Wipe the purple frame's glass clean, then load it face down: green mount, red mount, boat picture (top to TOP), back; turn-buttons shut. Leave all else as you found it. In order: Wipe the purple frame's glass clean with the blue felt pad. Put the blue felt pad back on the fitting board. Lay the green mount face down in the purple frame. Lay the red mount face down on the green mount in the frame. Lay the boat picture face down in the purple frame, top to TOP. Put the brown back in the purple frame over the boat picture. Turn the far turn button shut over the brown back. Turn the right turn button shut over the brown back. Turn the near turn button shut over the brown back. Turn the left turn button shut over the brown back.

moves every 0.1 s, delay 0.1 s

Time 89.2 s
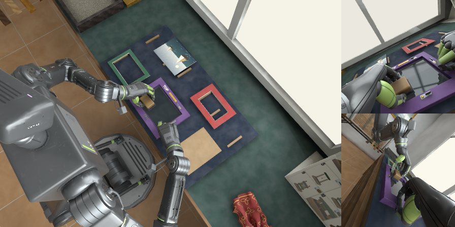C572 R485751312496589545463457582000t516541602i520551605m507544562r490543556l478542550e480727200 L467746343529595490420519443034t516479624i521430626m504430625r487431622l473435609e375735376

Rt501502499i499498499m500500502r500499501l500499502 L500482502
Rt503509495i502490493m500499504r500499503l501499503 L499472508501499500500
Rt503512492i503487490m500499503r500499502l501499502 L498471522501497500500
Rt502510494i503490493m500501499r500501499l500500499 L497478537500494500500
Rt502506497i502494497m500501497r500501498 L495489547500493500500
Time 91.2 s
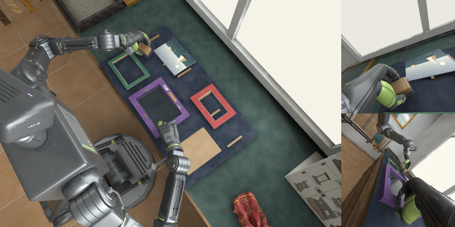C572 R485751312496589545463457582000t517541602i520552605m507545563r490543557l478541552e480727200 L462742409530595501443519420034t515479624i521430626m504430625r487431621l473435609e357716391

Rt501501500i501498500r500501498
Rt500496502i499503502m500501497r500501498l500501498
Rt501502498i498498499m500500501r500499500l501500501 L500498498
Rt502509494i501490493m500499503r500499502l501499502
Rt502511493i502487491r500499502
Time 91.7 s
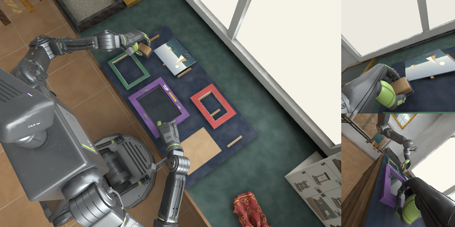C572 R485751312496589545463457582000t517541602i520553606m507546560r490544554l478543549e480727200 L462742409530595501443519420034t515479624i521430626m504430625r487431621l473435609e357717391

Ri503488492
Rt502507496i503492496m500501498r500501498l500501499
Rt501504497i502495497m500500498 L500500500
R499498499t500497501i500504500m500499501r500499501l500499501 L500503500
R499495499t499482505i498519504m500498508r500499504l501498505 L499507499
R500492500t497475504i497527504r500498507l501498506 L499509499
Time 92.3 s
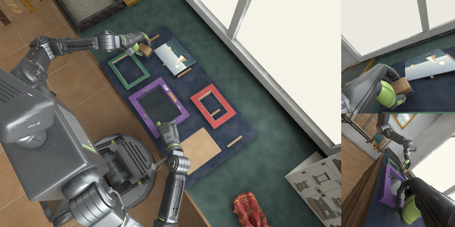C572 R485751312496589545463457582000t517540602i521554605m507544562r490543556l478541551e480727200 L462744409530595501443519420034t515479624i521430626m504430625r487431621l473435609e357717391

R500491500t497475503i496524502m500498508r500498508 L500509499
R500490499t499486501i497512500m500500506 L500509499
R500489499t500495500i498503499r500499503l500500502 L499508499t502473493i500516496m500507498r501504499
R499489499t501500499r500500502 L499505499t501491498i500505499m500502499r500501500
R499489499t501501499l500500502 L499500499t500501500i500499500m500499500r500499500l500499500
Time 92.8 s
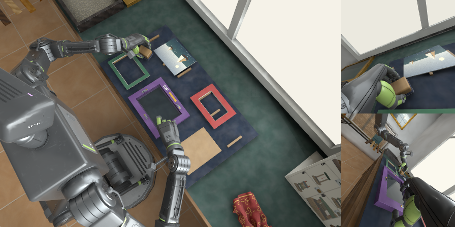C572 R485745312496589545463457582033t515514607i516580608m507543574r490540565l478540557e482725200 L462748409530595502443520420035t515480624i521430626m504430625r488430621l473435609e356719389

R500490500i500499500 L499493499t499503500i500497500m500497500r500497500l500496500
R500490500 L500483499t499505500i500496500m500495500r500495500l500494500
R500491500i500499500 L500474500t500514500i500484500m500484500r500486500l499479500
R499492499l501499501 L500472499t500512500i500487500m500487500r500486500l500483501
R499493499t500501500i500499500 L499475499t500506500
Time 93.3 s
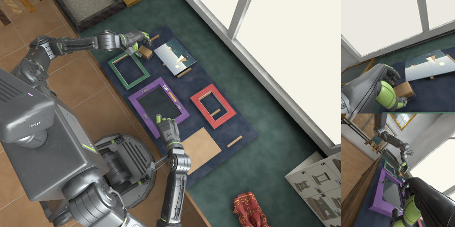C572 R485740312496589545463457582031t516515607i516579608m507543574r490540566l478540559e484724200 L462739408530595501443519420062t515492624i521415626m504416625r487417622l472415610e358716392

R500494499 L499480499l501496499
L500488499
R499498500
hold
hold
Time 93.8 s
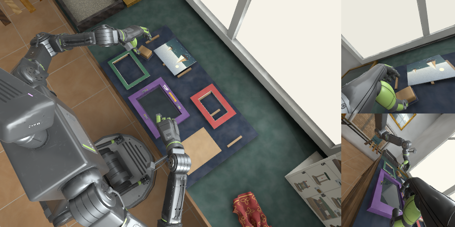C572 R485739312496589545463457582030t516516607i516579608m507543574r490540566l479539559e485724200 L462734408530595501443519420064t514493624i521414626m504414625r487413622l473411609e359715393

hold
Lt500502500i499497500m500505499r500501500
Lt500508500i497491500m500522490r500516496l501508502
Lt501514500i496485499m501535472r501539478l503528497
Lt501516499i496485498m502534460r502541459l507549475
Li497491498m502518463r503526456l505538455
Lt500505499m501506479r502508472l503516459
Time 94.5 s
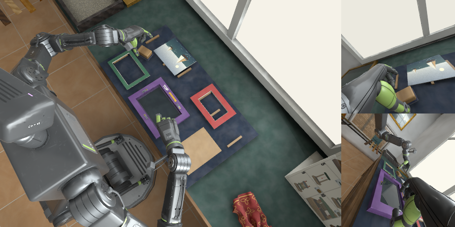C572 R485739312496589545463457582030t516516607i516579608m507543574r490540566l479539559e485724200 L462734408530595501443519420068t515507624i517398625m505450596r489452598l476446603e359715393

Ll500500477
Lm500500497r500500497l500499494
Rt501503499i501495500 Lt500493501i500505501r500499496l500499497
R497499503499503501500t501504499 L496499499501505500500t500487502i500511502
R494498508499506502500t501506500i501495500 L492500498502510499500t500486501i500514501
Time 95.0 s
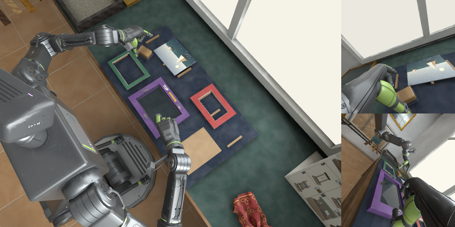C572 R485739312496589545463457582029t516517607i516577608m507543574r490540566l479539559e485724200 L462734408530595501443519420070t515511623i515396624m506456574r490460569l479461561e359715393

R491497513498509503500i500496500 L489502497503514499500i500513494e475480503
R489498515498510504500t500503500e492518519 L489502496504516499500i500511489e473476504
R488498517498511504500t500499499i500498499e489521523 L488502496504517499500t500499497i500510484
R488498518497512504500t500504498i501494498m500500498r500500497l500500498 L488502496504518499500t500494492i499503492
R489497518497513504500t500500499i500498500m500500501r500500499l500501500 L488502497504518499500t500489484i500503494
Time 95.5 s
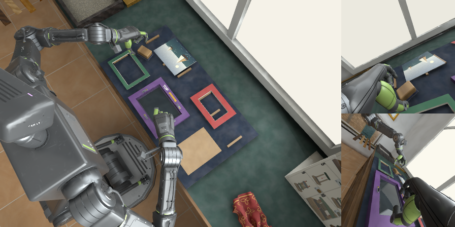C572 R480738320498591542482459589020t517522606i517570607m507543574r490540566l479539559e480734212 L456736407531595499423525442042t515495623i515420611m506456574r490459566l479461560e344701395

R489499518497513505500t500504499i500496499m500500499r500500498l500500499 L489502496504517499500t501489492i500502500r500500499
R488499518497512505500t500499501i499503501m500500501r500500502l500500501 L489502496504517498500t500491502i502511495m500500498r500500497l500500498
R489499518497512504500 L489501496504518498500t500501499i500500498m500501500r499500500l500501500
R489499517497513504500 L488501496504518499500t499500495i500500499r500500501
R489499517498513504500 L488500496504517499500t500502492i499495501m500500501l500500501
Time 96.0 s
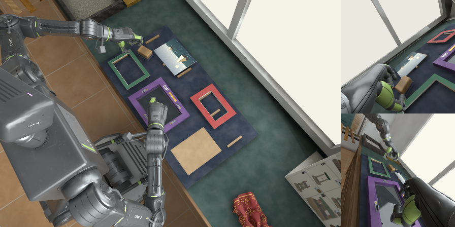C572 R474738330499593537505463593017t517524606i517569607m507543574r490540566l479539559e474742225 L451737405533594497409530470026t516483616i517427607m506456573r490460565l479461559e338688396

R489499517498512504500i500501500 L489500496504517499500t500501495
R489499517497511504500e486506531 L490500496505517499500
R489499517497512504500e494502529 L489500496505518499500
R489499518497512504500e498500528 L489499495504518498500
R489499518497512504500e499498529 L490498495504518498500
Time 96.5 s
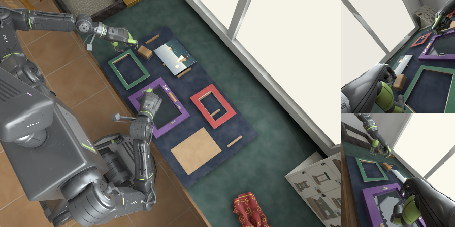C572 R468738340499595532530470591019t517523606i517571608m507543574r490540566l479539559e465746242 L444738404532595495405532503030t516485607i516422608m506456574r490459566l478461560e335678396

R489499517497512504500e499497529 L490498495504518498500
R489499517497512505500e498496529 L490499495504519498500
R489499518498512505500e493496529 L489501496505518499500
R489501518498513504500e492495528 L489502496505518499500
R489504518497513504500e495494527 L489503496504518499500
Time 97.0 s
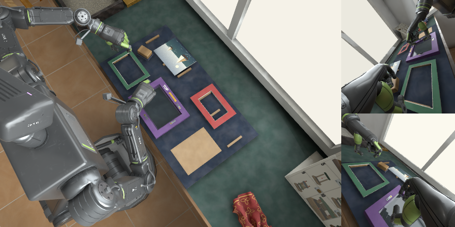C572 R462738350497596527552478582019t517523606i517571608m507543574r490540566l479539559e464745258 L438739403532594492413533536030t516485607i516422608m506456574r490459566l478461560e335678396

R489506517497512504500e498492526 L489503496504518499500
R489508517497512504500e498492523 L489504496505517499500
R491509516498511504500e499492521 L489505497505517499500
R492510514498510504500e500492518 L489504496504517499500
R493508511498508503500e500493515 L491503497504514499500
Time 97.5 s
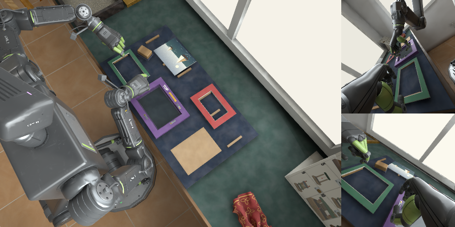C572 R456742360495597523571487569019t517523606i517571608m507543574r490540566l479539559e462741271 L432742401531594489431530566030t516485607i516422608m506456574r490459566l478461560e336684396

R494506508499506502500e499494512 L493503497503511500500
R496503503 L496501497502507500500
R499500500500501501500
L500499499500500500500
L500499499
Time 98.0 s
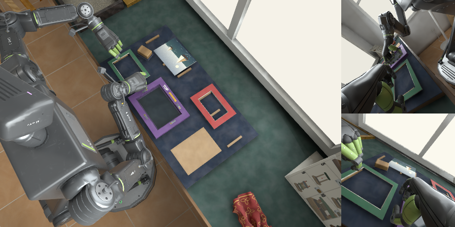C572 R453746364494598521578492562019t517523606i517571608m507543574r490540566l479539559e462738276 L429743400530595488444527578030t516485607i516422608m506456574r490459566l478461560e338688396

R500500499 L500500499
R500507499e507499498 L499507500
R501515498e513498495 L499516501
R501516498e512498495 L499517500
R501512499e509498498 L499514500
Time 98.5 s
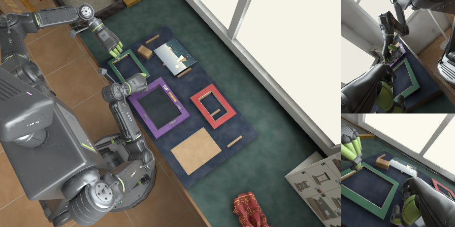C572 R453750364494598521578492562019t517523606i517571608m507543574r490540566l479539559e466738274 L429748401530595488444528578030t516485607i516422608m506456574r490459566l478461560e339691396

R500508499e507497499 L499509500
R500505499e507497500 L500506499
R500505499e507497500 L500505499
R500505498e506497500 L500505499
R500503498e504498501 L500502499
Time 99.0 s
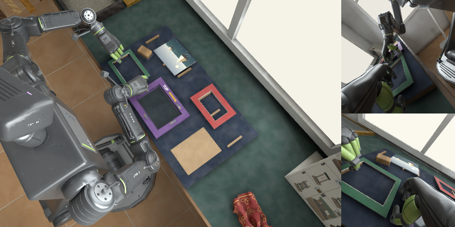C572 R454754364494598521578492562019t517523606i517571608m507543574r490540566l479539559e469737273 L428753401530595488444528578030t516485607i516422608m506456574r490459566l478461560e339693395

hold
hold
hold
Rr500500499l501499501 L500501499
L500502499
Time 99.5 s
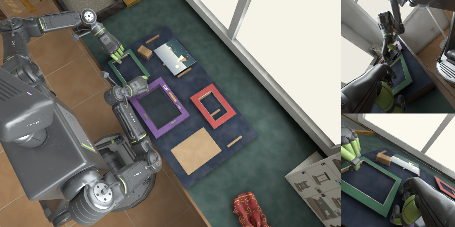C572 R454755364494598521578491562019t517523606i517571608m507543574r490540566l479539559e471736273 L428754401530595488444527578030t516485607i516422608m506456574r490459566l478461560e339694395

hold
R499501499l500500501
Rr499500500
hold
L501501498
R498498502l501501502 L505500496
R496496504e502495508 L509499494
R497496504r501500500e503494507 L509500493
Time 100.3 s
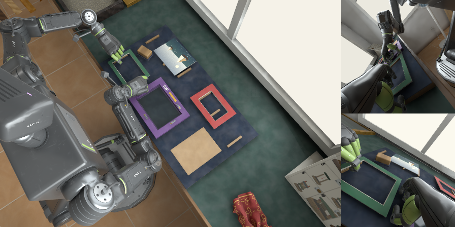C572 R453755364494598521578492562019t517523606i517571608m507543574r489540566l478539560e470736274 L429754401530595489444527578031t516485607i516422608m506456574r490459566l478461560e340695395

Rl501500500 L505500494
L503500494t500499500
Rl500500499 L503499494t500499499
L502496495
L501493497
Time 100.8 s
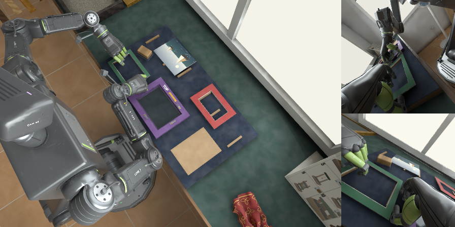C572 R453754365494598521578492562019t516523606i517571607m507543574r490540566l479539560e471735275 L432754398529595489443527578031t516485607i516422608m506456574r490459566l478461560e341696395

L501488497t499499499
L501485496
L502483495
Ri500499500 L503481493
Rt501499500 L505478490500500499500
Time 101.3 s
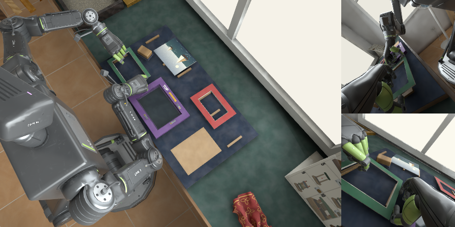C572 R453754365494598521578492562019t516523606i517571608m507543574r490540566l479539560e471735275 L432748398530595489444527578030t516485607i516422608m506456574r490459566l478461560e340693396

R499499499 L506475490501499498500
L507475489501499498500t500501500
L508476486501499497500
L510475484502498497500
L511475482502498497500t500498500i500503500
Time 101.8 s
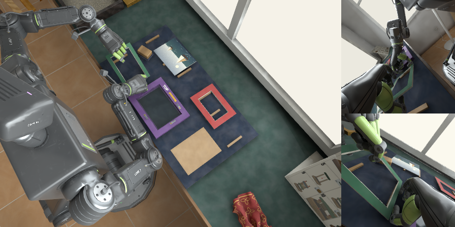C572 R453754365493598521578492562019t517523606i517570608m507543574r490540566l479539560e471735275 L436736392533594490444528578030t516484607i516422608m506456574r490459566l478461560e339688397

L512476482501498496500t500496499i500503499m500500499r500500499l501500499e500490502
L512479482501498496500t501497500i501505500m501500500r499500500l501500500
L512480482501499496500t501497499i501503499m501500500
Rl500499499 L511481482501499497500t501493499i501507498m500500497r500500498l500500498
L511484483502498497500t500497500i500504500m499500500r501500500l499500500
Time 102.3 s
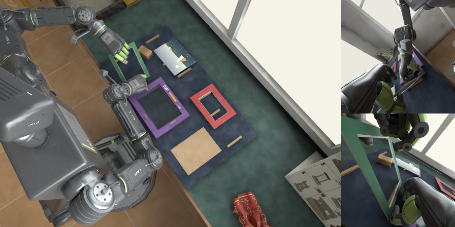C572 R453754365493598521578492562019t517523606i517570608m507543574r490540566l479539560e471735275 L443724383540591494443530576024t516481606i517427607m507456574r490460566l479461560e339684398

L511487483502498497500t500498500i500504501r500500501l500500501
L511489483501499497500i500503502m500500502
Rl500501501 L510491484501499497500t501497500i501504500
L508493487t501497500i501505500
L506495490500499498500t501491500i501505500
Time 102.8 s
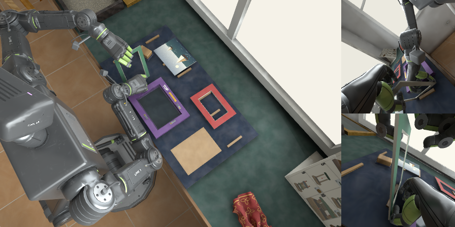C572 R453754365493598521578492562019t517523606i517570608m507543574r490540566l479539559e471735275 L449717375545589498442531576016t517476606i517433608m506457574r490460566l479461560e342687399

L504497493t500496500i500505500
R500497498 L503498495501500499500t500492500i500505500
R502485496500499500500l501500499e513490505 L501499497t500495500i500501499
R505473493500497499500e526480508 L499500499t501499499i501505498m500500498r500500498l500500498
R509472488499491499500e529481500 Lt501495496i502509495m500500497r500500497
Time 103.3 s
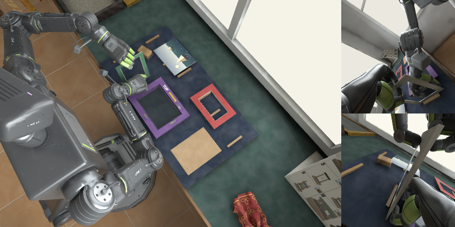C572 R453752365493598521578492562019t517523606i517570608m507543574r490540566l479539560e473733276 L452716372547588498443532575003t517466606i518440608m506457574r490460566l479461560e344689399

R511478484498485498500e527487490 L501499498t502489493i503514493m500500497r500500497l501500497
R512483482498482498500e526490485 Lt501488494i502511494m500500497r500500497l501499497
R511486483497482498500e525490484 Lt501487494i502511495m500500497r500500497
R511486486497482497500 Li502511495m500500497r500500497l501500498
R511485489498481497500 Lt501486492i502513493m500500497r500500497l500500498
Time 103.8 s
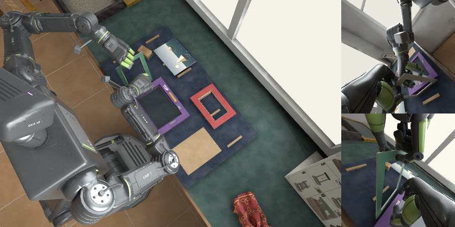C572 R459741357492598516558492581019t517523606i517570608m507543574r490540566l479539559e489726271 L452716372547588498443532575000t518463605i520448605m506456569r490460562l479460556e343689399

R511484492498481498500 Lt501485491i502514492m500500497l500500498
R510482495498482498500 Lt501484490m500500497r500499497l500500498
R510481499498482498500 Li502514491m500500497l500499498
R510480502497482498500
R509478505497482498500 Lm500499498r500499499l500499499
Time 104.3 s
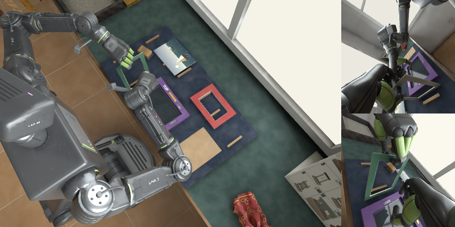C572 R465732354493599509526493596019t517523606i517570608m507543574r490540566l479539559e499717266 L452716372547588498443532575000t518463606i520449606m506456564r490459558l479460553e343689399

R508477507498482498500
R508476508498482498500
R508476509498482498500 Lr499499499l500499499
R506477510498482497500
R503478513498482497500
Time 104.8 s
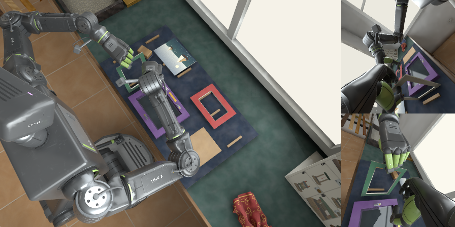C572 R470719359496600501488498599019t517523606i517570608m507543574r490540566l479539559e505702273 L452716372547588498443532575000t518463606i520449607m506455562r490458556l478458551e343689399

R497479518498482498500
R491481524498482498500
R483484531498484498500e484475536
R476488534499487498500e483468536
R478491529500490498500e486468528
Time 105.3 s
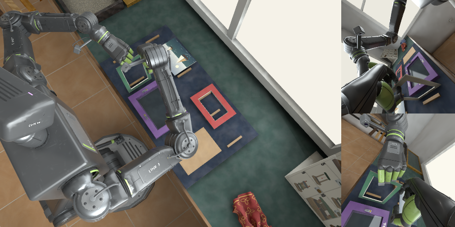C572 R467710370500600497459503591019t517523606i517570608m507543574r490540566l479539559e501692286 L452716372547588499442532575000t518463606i520449607m506455562r489458556l478458551e343689399

R484493521500493499500e488474520
R492496510
R498498501501499500500
hold
R500499498
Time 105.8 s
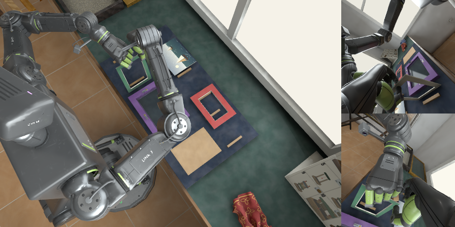C572 R459707381502600496448505586019t517523606i517570608m507543574r490540566l479539559e496682295 L452716372547588499443532575000t518463606i520449607m506455562r489458556l478458551e343689399

hold
hold
R499508500498500498500e498495503
R498517500497499497500t500505500i500496500e498492504
R499516499498499497500t500504499i501496499r500500499e499495502
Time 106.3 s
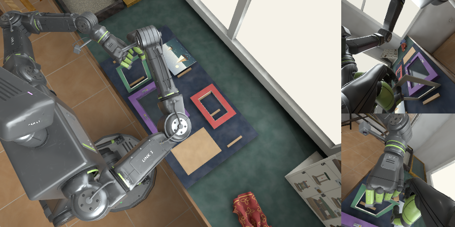C572 R459710381504600494448507585019t517523606i517570608m507543574r490540566l479539559e495680296 L452716372547588498443532575000t518463606i520449607m506455562r489458556l478458551e343689399

R501511498t500504500i500497500r499500500e500499501
R501510497t500504499i501495498m500500499r500500499e502499499
R501509496500500500500t500501501i500500501m500500501r500500501e502498499
R501505497t500502499i500496499m500500499r500500499l500500499
Rt500498501i499502501m500500501r500500501l500500501
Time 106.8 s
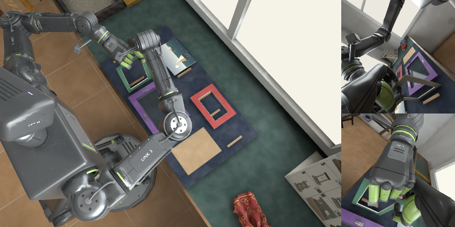C572 R460716380506600493448510585010t517529606i518565607m507543574r490540565l479539559e497679295 L452716372547588498443532575000t518463606i520449607m506455562r489458556l478458551e343689399

hold
Rt500504501i500496501m499500502l500500501
Ri500495500
Ri501495500
Rt501503500i501495500
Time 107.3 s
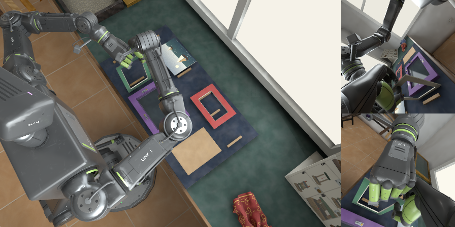C572 R460717380506600493448509585007t517531607i518562608m506543573r490540566l479539560e497679295 L452716372547588498443532575000t518463606i520449607m506455562r489458556l478458551e343689399

Rt500502500i500495500
Rt500502500i500495500
Rt500502500i501495500
Rt500503500i501495500
Rt500503499i500495499
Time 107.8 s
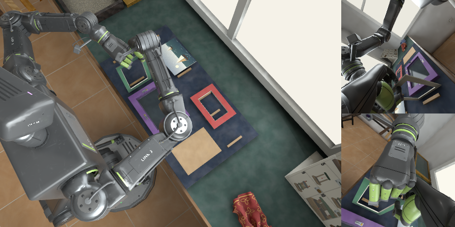C572 R460717380506600493448509585000t517535607i519555608m506543573r490540566l479539560e497679295 L452716372547588498443532575000t518463606i520449607m506455562r489458556l478458551e343689399

Rt500503499
Rt500501498i500497498
Rt501507495i502492494m500501498r500500497l500500498
Rt502513491i503487490m500500497
Rt502515491i503486490m500500497r500500497l501500497
Rt502516491i503485490m500500497r500500497
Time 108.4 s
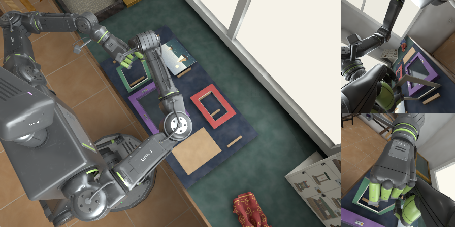C572 R460717380506600493448509585000t518537605i519552607m506543571r490540564l479539558e497679295 L452716372547588498443532575000t518463606i520449607m506455562r489458556l478458551e343689399

Rm500500497r500500497l501501497 Lt501487492i502511493
Rm500500497r500500497 Lt500495498i500504498
Rm500500497r500500497l500500498 Lt500501500i500499500
Rm500500497r500500497l500500498 Lt500503500i500497500
Lt501506500i500495500
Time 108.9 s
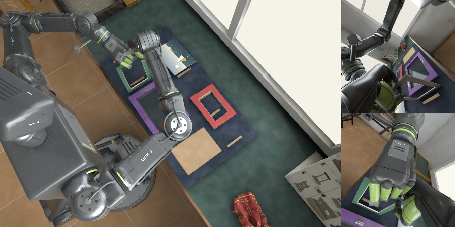C572 R460717380506600493448509585000t518538606i520551608m506544566r490540559l479540554e497679295 L451716372547588498443532575000t518464606i519448607m506455562r489458556l478458551e343689399

Rm500501498r500501498l500501498 Lt500511501i499486500m500501505r500500503l501502502
Lt500505500i499489501m500501506r500501504l500501503
Lt499501500m500499507r500502507l501502505
Ri503485489m500501499r499501499l500501499 L499498498t499504499i499493500m500500506r500500504l500501503
L496490496t497513501i498487500m500500505r500499503l501502503
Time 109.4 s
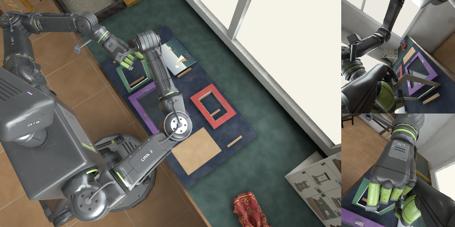C572 R460717380506600493448509585000t518538606i520551608m506545563r490541557l478541552e497679295 L451716372547588498443532575013t518472606i518434608m506456571r490459562l478460556e343688399

L492481496i498488500r500500502l501501503
Rr500502499 L484477503t498507500m500500502r500500502
R500497499 L477479511t500502500
R499487499e500484503 L471489515r500501501l500500501e473433485
R500473497e503469499 L469501516499500500500e477435480
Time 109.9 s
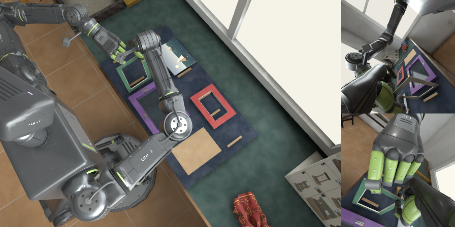C572 R459716380506600492448510585000t517538606i519551608m506545563r490543556l478542551e497679295 L443707375547588499443531576030t515484607i516422608m506456574r490459565l479461559e336675397

R505464490503502502500e510472491 L472513509r500501501
R510463481507504503500e519487478 L478522497
R517476471511506505500e529502463 L484522492500500500500
R522491463513508507500 L489517492e495499496
R523499460514509507500 L495508494
